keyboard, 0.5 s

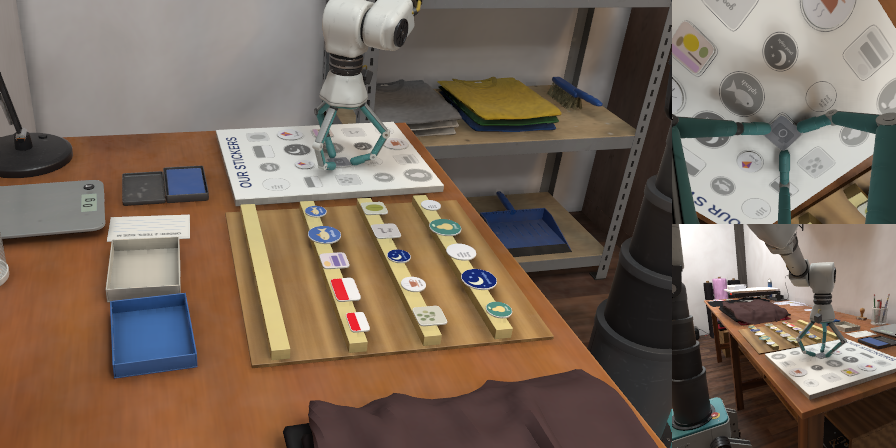R 40 640 1299, -1 100 0, 49 1 -87, 39, tips 0 -26 167, 24 12 167, -22 13 167. Base. Camera 636, 3 50 87, 100 -6 0

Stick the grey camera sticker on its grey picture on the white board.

> a1 r1 x15 thumb 0 -2 0 index 3 3 2 middle -4 2 2
